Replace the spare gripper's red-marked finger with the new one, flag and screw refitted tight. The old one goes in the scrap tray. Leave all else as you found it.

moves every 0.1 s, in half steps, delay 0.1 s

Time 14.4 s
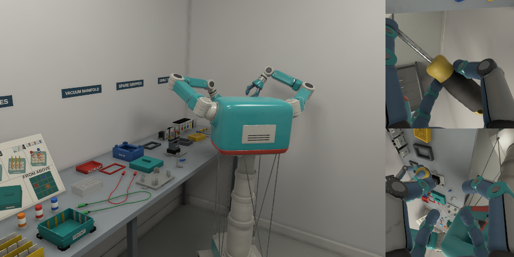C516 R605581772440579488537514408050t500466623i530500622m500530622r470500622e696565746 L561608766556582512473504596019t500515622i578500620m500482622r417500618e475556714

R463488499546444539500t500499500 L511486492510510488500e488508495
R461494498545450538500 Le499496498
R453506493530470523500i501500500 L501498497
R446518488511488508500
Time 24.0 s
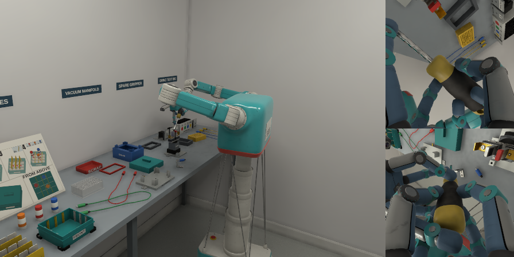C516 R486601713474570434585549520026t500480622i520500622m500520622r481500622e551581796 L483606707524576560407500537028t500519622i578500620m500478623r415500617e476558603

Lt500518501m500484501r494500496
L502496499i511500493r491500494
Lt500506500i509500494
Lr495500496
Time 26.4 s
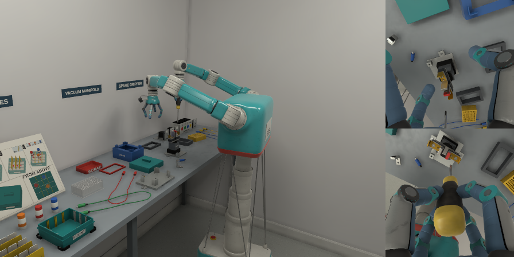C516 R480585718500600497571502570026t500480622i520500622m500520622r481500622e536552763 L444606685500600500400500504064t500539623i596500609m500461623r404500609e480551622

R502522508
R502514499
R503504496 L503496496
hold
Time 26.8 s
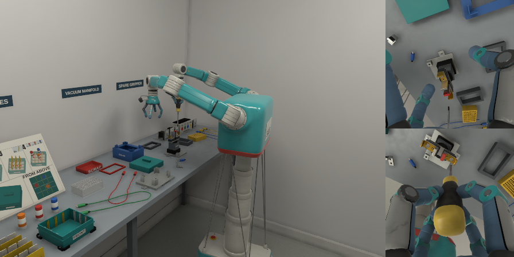C516 R480590720500600498571502570026t500480622i520500622m500520622r481500622e535554764 L444606686500600500400500504064t500539623i596500609m500461623r404500609e480551622

hold
hold
R502498499500514500500
R500500500500532500500
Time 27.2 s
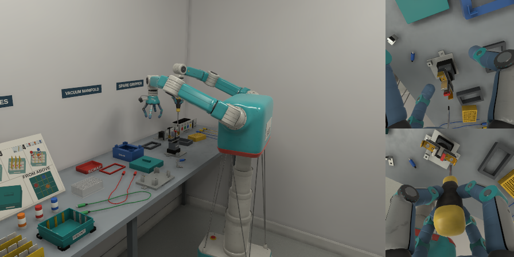C516 R480590720500600498572502570026t500480622i520500622m500520622r481500622e535554765 L444606686500600500400500504064t500539623i596500609m500461623r404500609e480550622

R500504500499560498500
R500508500501584497500
R498508501502600499500
R500510500502610499500
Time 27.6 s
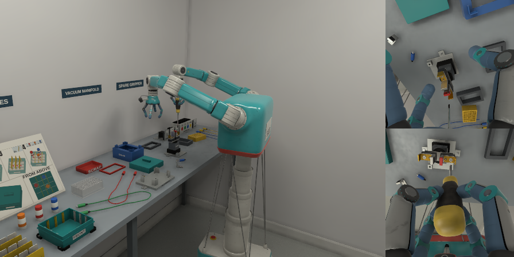C516 R480592720500600499596500526026t500480622i520500622m500520622r481500622e535553765 L444606686500600500400500504064t500539623i596500609m500461623r404500609e480550622

R501510502502614499500
R501510502502614499500
R502510499502612499500
R504510498502612499500
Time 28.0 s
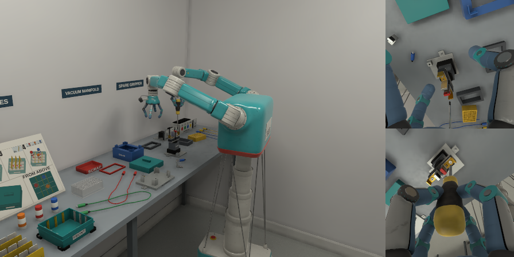C516 R480595720500600500584500446026t500480622i520500622m500520622r481500622e536552764 L444606686500600500400500504064t500539623i596500609m500461623r404500609e480550622

R504510498502614499500
R504510498503612501500
R504510498503606501500
R505508497503596501500
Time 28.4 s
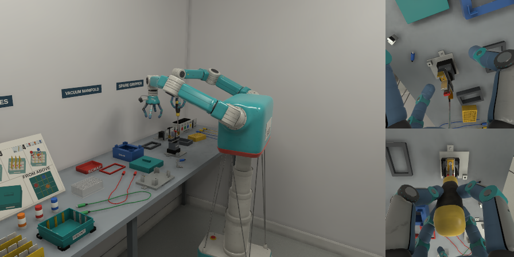C516 R480598720501600502517502401026t500480622i520500622m500520622r481500622e536549763 L444606686500600500400500504064t500539623i596500609m500461623r404500609e480551622

R505506497501572502500
R503502496501546502500
R502498499500524500500
hold
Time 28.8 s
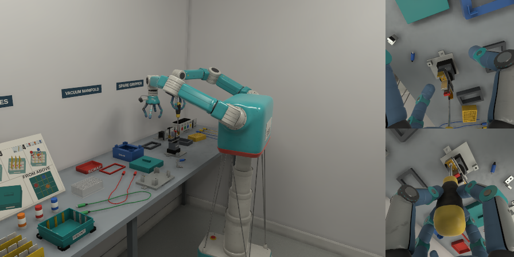C516 R480599720501600502470503405026t500480622i520500622m500520622r481500622e537548762 L444606686500600500400500504064t500539623i596500609m500461623r404500609e480551622

hold
R502508499
R503516501
R503516501
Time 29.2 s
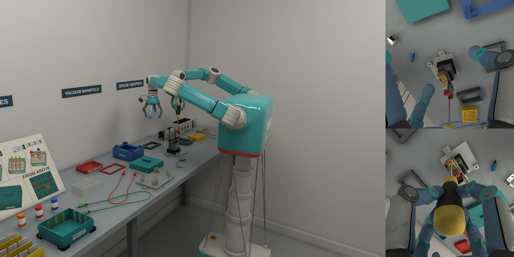C516 R480601720502600502468502405026t500480622i520500622m500520622r481500622e537548762 L444606686500600500400500504064t500539623i596500609m500461623r404500609e480550622

R501510502
R502506499
R502508499500492500500
R502508499500450500500
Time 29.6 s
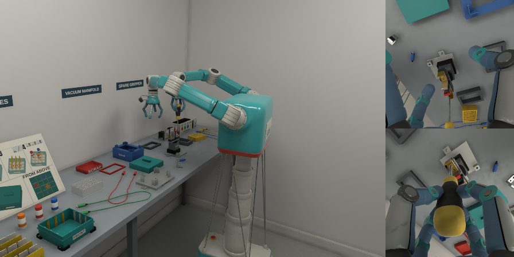C516 R480603720501600502469502405026t500481622i520500622m500520622r481500622e537549763 L444606686500600500400500504064t500539623i596500609m500461623r404500609e480550622

R502508499500406500500
R502508499500384500500
R503508501502380499500
R502508499502378499500
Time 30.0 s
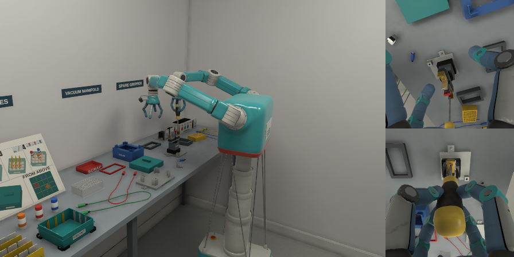C516 R480603720499600502535502406026t500481622i520500622m500520622r481500622e536551765 L444606686500600500400500504064t500539623i596500609m500461623r404500609e480551622

R502508499500378500500
R503508501500378500500
R503508501500378500500
R502508499502378499500t500531478i460500468m501460466r538500470
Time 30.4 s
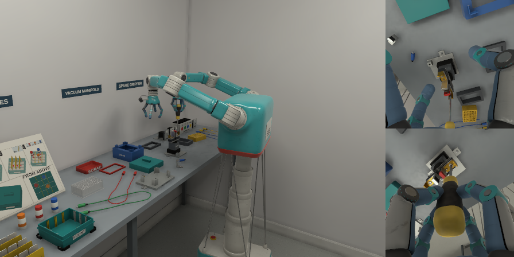C516 R480603720497600501595503469026t500481622i520500622m500520622r481500622e535555767 L444606686500600500400500504064t500539623i596500609m500461623r404500609e480551622

R502508499502378499500
R503508501500378500500
R503508501500378500500
R503508501502378499500
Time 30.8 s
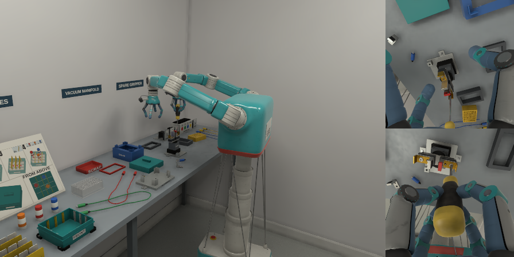C516 R480603720497600498584503555026t500481622i520500622m500520622r481500622e535559768 L444606686500600500400500504064t500539623i596500609m500461623r404500609e480551622

R502508499502378499500
R500508500502378499500
R501508502502378499500
R501508502500378500500
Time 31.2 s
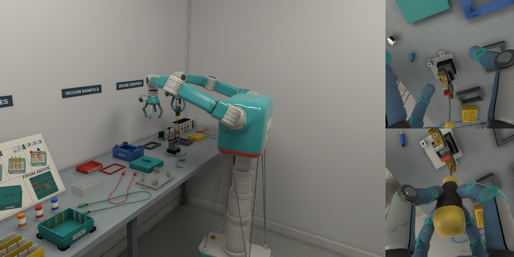C516 R480603720499600498510502600026t500481622i520500622m500520622r481500622e534562768 L444606686500600500400500504064t500539623i596500609m500461623r404500609e480551622

R502508499500378500500
R502508499502378499500m501460466
R500508500502378499500m501460467
R500508500502378499500m501460467
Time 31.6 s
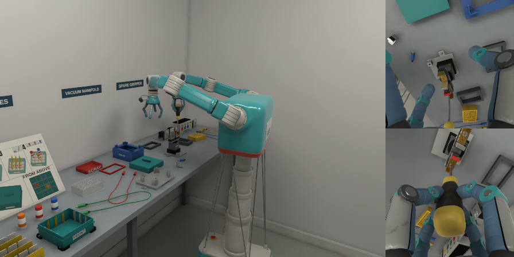C516 R480603720501600498428502570026t500481622i520500622m500520622r481500622e533564767 L444606686500600500400500504064t500539623i596500609m500461623r404500609e480551622

R500508500502378499500m501460466e500496496
R502508499502378499500m501460466e503486496
R502508499500388500500m501460466
R500508500500428500500m501460467
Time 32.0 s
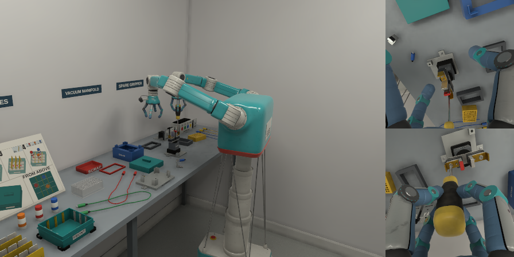C516 R480603720502600500401502489026t500481622i520500622m500520622r481500622e533563766 L444606686500600500400500504064t500539623i596500609m500461623r404500609e480550622

Rm501460466
R502508499502494499500m501460466
Rm501460466
R502506499500508500500m501460466r538500471
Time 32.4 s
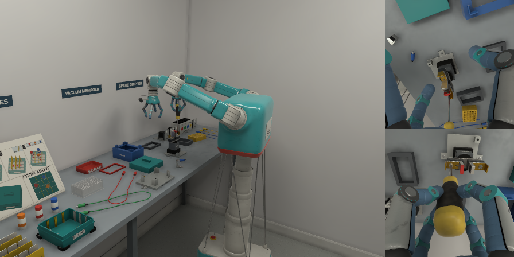C516 R480603720502600501405502468026t500481622i520500622m500520622r481500622e532563766 L444606686500600500400500504064t500539623i596500609m500461623r404500609e480551622

R502498499500550500500m501460466
R503488501500594500500m501460466
R502486499500614500500m501460466
R502490499500618500500m501460466
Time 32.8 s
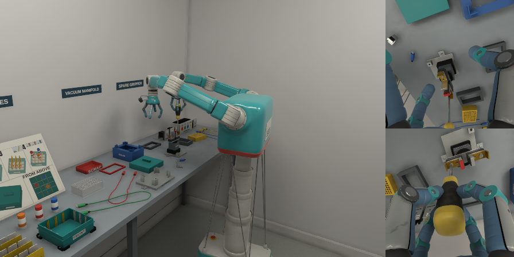C516 R480601720502600500401503514026t500481622i520500622m500520622r481500622e533562766 L444606686500600500400500504064t500539623i596500609m500461623r404500609e480551622

R502496499500620500500m501460466
R502496499498620501500m501460466
R504496498498620501500m501460466
R504496500500620500500m501460466
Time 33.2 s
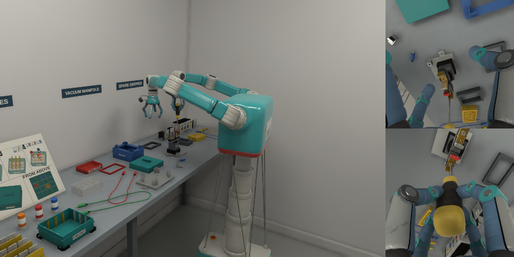C516 R480601720501600498448503586026t500481622i520500622m500520622r481500622e534560767 L444606686500600500400500504064t500539623i596500609m500461623r404500609e480550622

R502496499500620500500m501460466
R502496499500620500500m501460466e510478502
R502498499500620500500m501460466
R504496498500620500500m501460466
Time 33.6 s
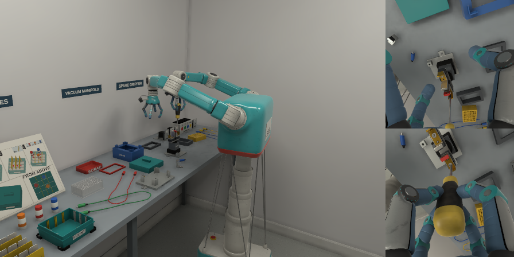C516 R480601720499600498534502594026t500481622i520500622m500520622r481500622e535556767 L444606686500600500400500504064t500539623i596500609m500461623r404500609e480550622

R504496498500620500500m501460466
R502496499498620501500m501460466
R502496499498620501500m501460466
R502498499500620500500m501460466
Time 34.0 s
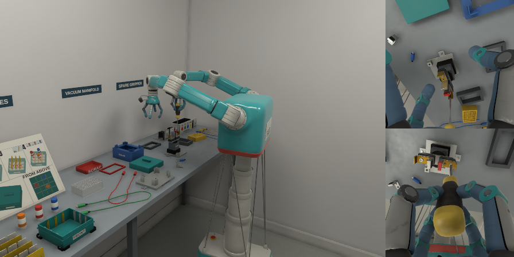C516 R480601720498600499595503532026t500481622i520500622m500520622r481500622e537552767 L444606686500600500400500504064t500539623i596500609m500461623r404500609e480550622

R502496499500620500500m501460466
R501496497500620500500m501460466
R502496499500622500500m501460466e505476484
R502498499500620500500m501460466
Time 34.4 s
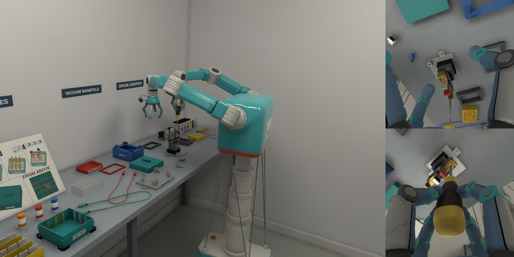C516 R480601720498600502584502446026t500481622i520500622m500520622r481500622e537548764 L444606686500600500400500504064t500539623i596500609m500461623r404500609e480550622

R502496499500620500500m501460466
R502496499500620500500m501460466
R502498499500620500500m501460466
R502496499498612501500m502460466
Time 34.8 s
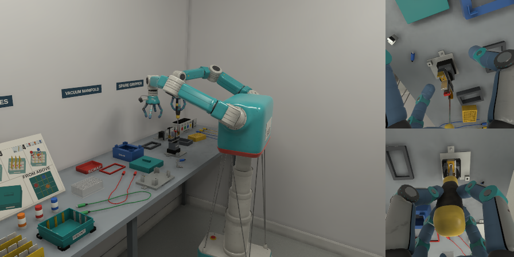C516 R480601720500600503510503401026t500481622i520500622m500520622r481500622e538544761 L444606686500600500400500504064t500539623i596500609m500461623r404500609e480550622

R502496499498570501500m502460466
R503496501500526500500m502460466
Rm502460466
Rm502460466
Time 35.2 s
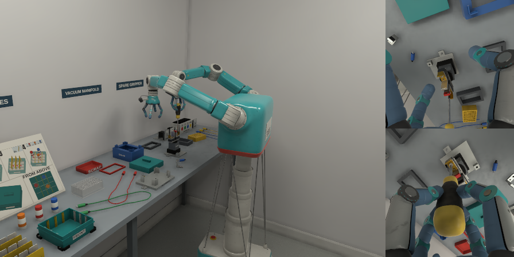C516 R480601720501600502468502405026t500481622i520500622m500520622r481500622e539542759 L444606686500600500400500504064t500539623i596500609m500461623r404500609e480550622

Rm502460466
Rm502460466
R504498500m502460466
R504502500501500502500t500531477m502460466
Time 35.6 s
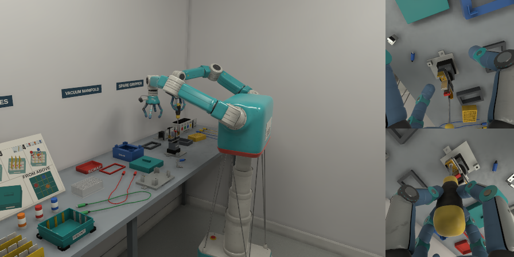C516 R480601720501600502468502405026t500481622i520500622m500520622r481500622e539542759 L444606686500600500400500504064t500539623i596500609m500461623r404500609e480550622

R503504501m502460466
R502506499m502460466
R502506499500492500500m502460466
R502504499500450500500m502460466
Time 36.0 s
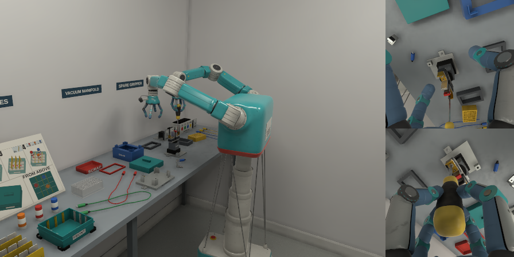C516 R480602720500600502469502405026t500481622i520500622m500520622r481500622e539542760 L444606686500600500400500504064t500539623i596500609m500461623r404500609e480550622

R503504501500406500500m502460466
R503504501500384500500m502460466
R502504499502378499500m502460466
R502504499502378499500m502460466
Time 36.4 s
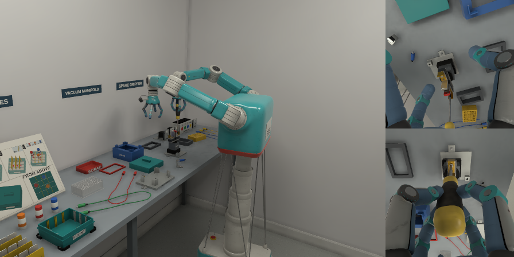C516 R480602720498600502535502406026t500481622i520500622m500520622r481500622e539545763 L444606686500600500400500504064t500539623i596500609m500461623r404500609e480550622

R502504499500378500500m502460466
R503504501500378500500m502460466e496518514
R503502501502378499500m502460466
R502502499502378499500m502460466
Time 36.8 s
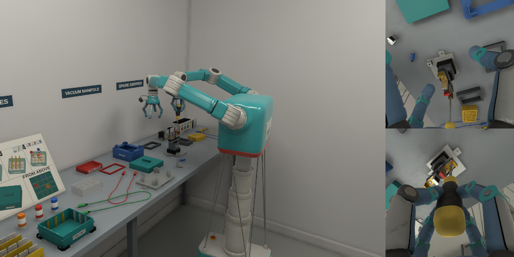C516 R480602720497600500595503469026t500481622i520500622m500520622r481500622e538549765 L444606686500600500400500504064t500539623i596500609m500461623r404500609e479550622

R502504499500378500500m502460466
R503504501500380500500m502460466
R503502501502380499500m502460466r538501471
R502502499502378499500m502460466r538501471
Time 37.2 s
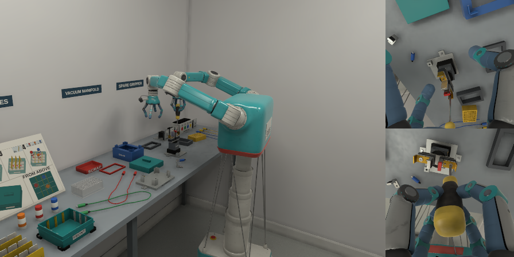C516 R480602720498600498584503554026t500481622i520500622m500520622r481500622e536553767 L444606686500600500400500504064t500539623i596500609m500461623r404500609e479550622

R502502499500378500500m502460466r538501471
R503502501500378500500m502460466r538501471
R503504501502378499500m502460466r538501471
R502504499502378499500m502460466r538501471
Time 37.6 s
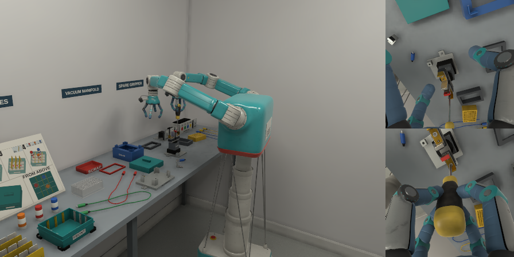C516 R480602720500600497510503599026t500481622i520500622m500520622r481500622e535558768 L444606686500600500400500504064t500539623i596500609m500461623r404500609e479550622

R502502499500378500500m502460466r538501471
R502502499500378500500m502460466r538501471
R502502499501378502500m502460466r538501471
R502502499503378501500m502460466r538501471
